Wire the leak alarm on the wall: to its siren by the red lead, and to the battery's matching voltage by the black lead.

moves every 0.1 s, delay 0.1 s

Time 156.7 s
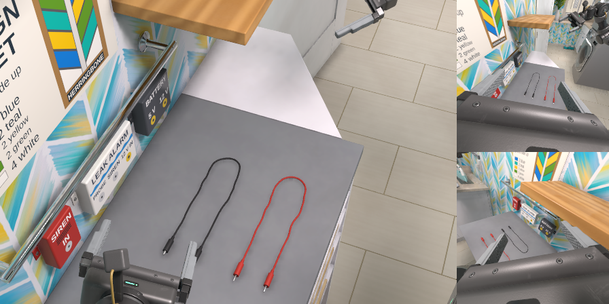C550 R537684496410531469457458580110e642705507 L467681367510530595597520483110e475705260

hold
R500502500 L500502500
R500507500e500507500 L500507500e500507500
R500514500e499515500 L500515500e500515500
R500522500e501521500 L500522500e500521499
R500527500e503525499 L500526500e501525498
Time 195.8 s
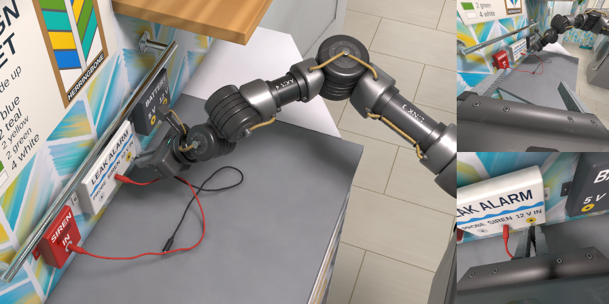C550 R443759465427562529537500593011e545706479 L464714343493530595598520501110e491737239

R495499503
R495499503
R495500503
R493500503
R492501504
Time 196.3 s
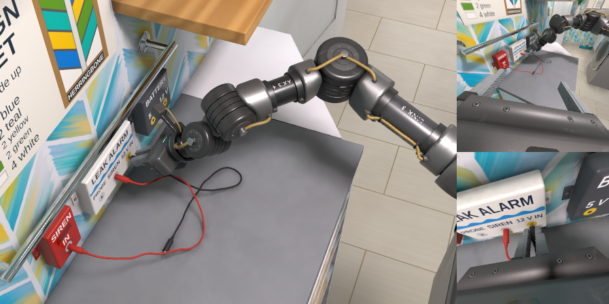C550 R441759466427562529537500593011e544706478 L464714343493530595598520501110e491737239

R491501504
R490502505
R489502505
R489502505
R498501501
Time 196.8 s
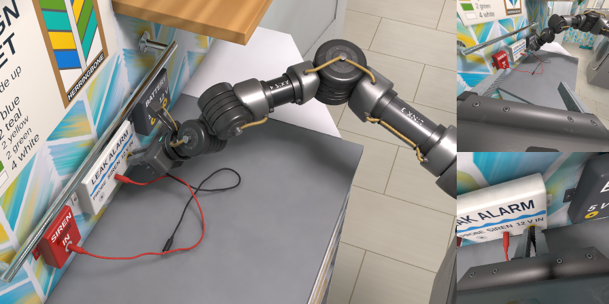C550 R440759467428563529537500593011e543707476 L465714343493530595598520501110e491737239

hold
hold
R498501501500500500500
hold
hold
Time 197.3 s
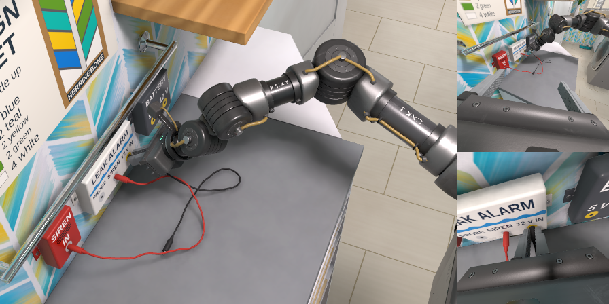C550 R440759467427562529537500593011e544707477 L464714343493530595598520501110e491737239

R499501500500500501500
R501501499
hold
hold
hold
R501501499500500499517
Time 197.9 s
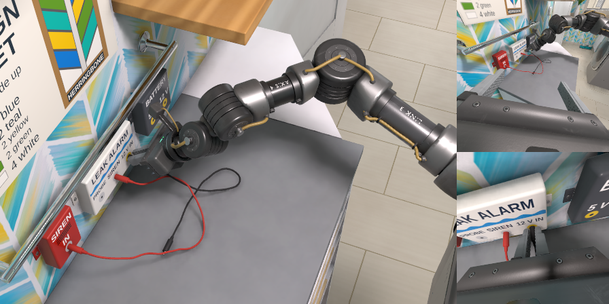C550 R440759467427561529537500593011e544707477 L464714343493530595598520501110e491737239

hold
hold
R501500499500500500500
hold
hold
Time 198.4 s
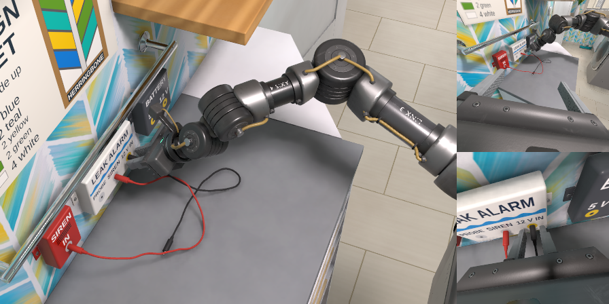C550 R441759466427562530537500593028e544707477 L464714343493530595598520501110e491737239

R504497499
R509492495
R515489490500497500500
R518488483500492500500
R517490480500486500500
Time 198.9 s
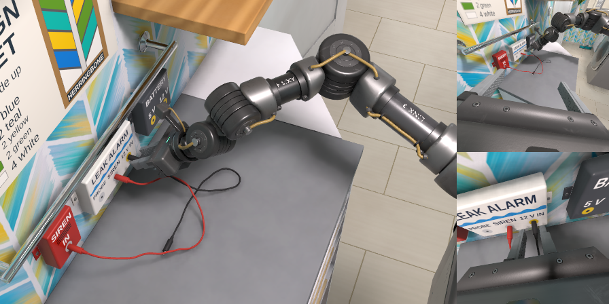C550 R446755462426562526533500594028e547704480 L464714343493530595598520501110e491737239

R513493479500482500500
R510498480500481500500
R508500480499480500500
R507502480499480500500
R506503482500480500500
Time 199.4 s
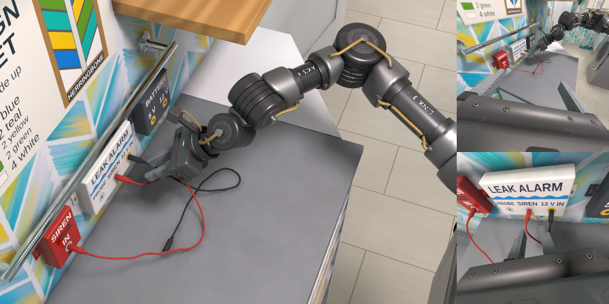C550 R451754452421562500500500600028e556706489 L464714343493530595598520501110e491737239

R506504483500480500500
R505505483500480500500
R505506484500480500500e506506506
R504507484499480500500
R505507485499480500500
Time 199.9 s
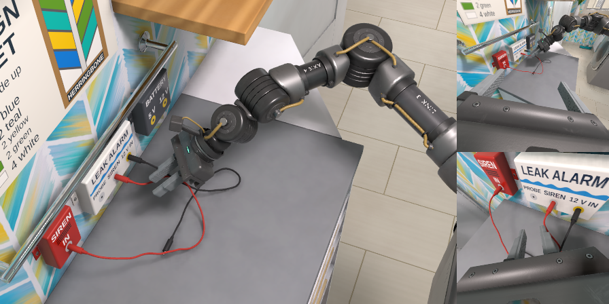C550 R454757443426562472465500594028e560710492 L464714343493530595598520501110e491737239

R505509486500480500500
R504509486500480500500
R504511486500480500500
R504511487500480500500
R505512488500480500500
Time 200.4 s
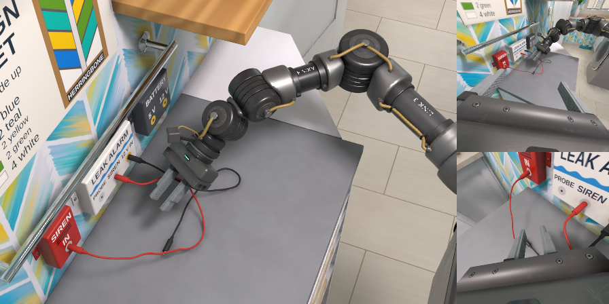C550 R456762436441562448434500575028e558714492 L464714343493530595598520501110e491737239

R505513489499480500500
R504514490500480500500
R504516491500480500500
R504517491500481500500
R504520492500482500500
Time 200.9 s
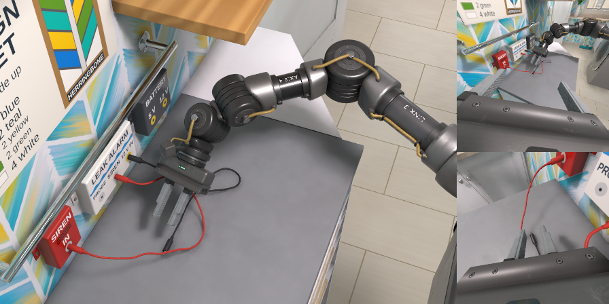C550 R459769431463562431412500547028e550717487 L464714343493530595598520501110e491737239

R504523493500483500500
R503525495500487500500
R502524497
R501517498
R501508500
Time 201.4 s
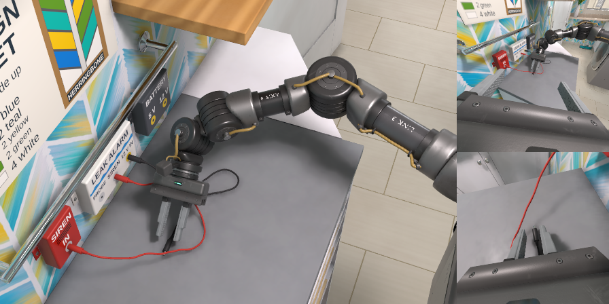C550 R460781428476562425405500530028e544722481 L463714343493530595598520501110e491737239

R500501500500500500500
hold
hold
R498503499500501500500
R497506498500502500500
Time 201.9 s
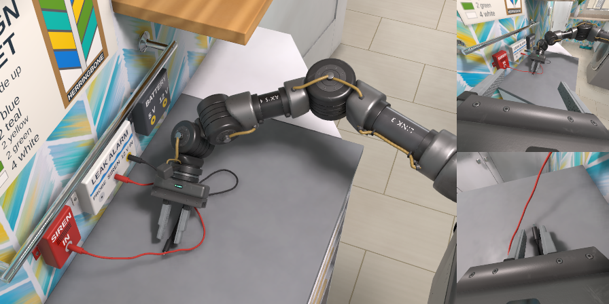C550 R460782428476562425405500531028e544722481 L464714343493530595598520501110e491737239

R497509498
R498509499500501500500
R499508500
R500505500
hold
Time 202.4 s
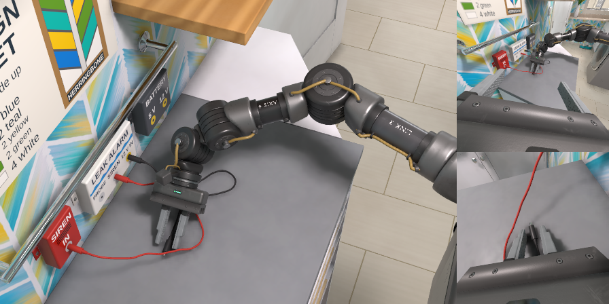C550 R459785428474562426405500532028e543725480 L464714343493530595598520501110e491737239

hold
R500501500500500499472
hold
hold
hold
hold
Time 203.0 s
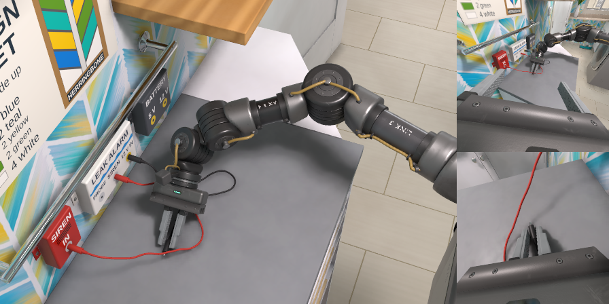C550 R459785428474562426405500533011e543725480 L464714343493530595598520501110e491737239

hold
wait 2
R501493501
R501484502500501500500
R501471507500506500500
R502465513500511500500
